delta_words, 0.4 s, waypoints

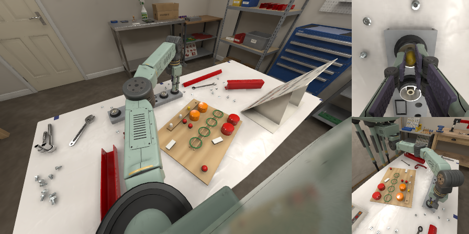R -9 435 665, 0 100 0, 53 0 -85, 14. Base. Head -29 48. Camera 504, 0 74 67, 100 0 0

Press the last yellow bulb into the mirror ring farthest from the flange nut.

R up 2 tipaway 0 open 14 B500500500 E500500
